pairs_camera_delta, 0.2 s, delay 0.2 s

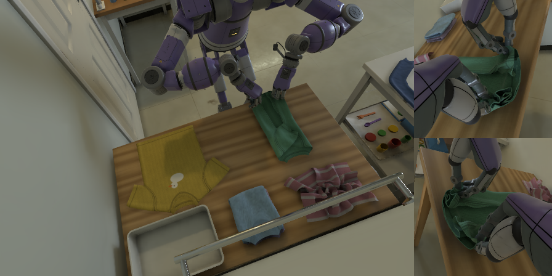R 200 -164 1016, 11 47 88, 89 34 -29, 0, tips 14 43 123, 21 55 125, 4 54 125, -12 50 122. L 314 -198 1028, 11 46 88, 44 -82 37, 0, tips 17 -45 122, 22 -58 126, 4 -55 124, -13 -52 122. Base. Camera 872, -11 -49 -86

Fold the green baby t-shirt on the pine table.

R: position x=+5 y=+3 z=-44 rotation rx=+3.1 ry=-1.3 rz=+0.4 thumb thumb_x=+3 thumb_y=+16 thumb_z=-7 index index_x=+0 index_y=-11 index_z=-4 middle middle_x=+0 middle_y=-5 middle_z=-2 ring ring_x=+0 ring_y=+0 ring_z=+0 | L: position x=+4 y=+1 z=-46 rotation rx=+3.3 ry=-0.8 rz=+0.0 thumb thumb_x=+3 thumb_y=-25 thumb_z=-13 index index_x=-2 index_y=+20 index_z=-8 middle middle_x=+0 middle_y=+8 middle_z=-3 ring ring_x=+0 ring_y=+1 ring_z=+0 | base forward=+0 left=+0 turn_left=+0.0
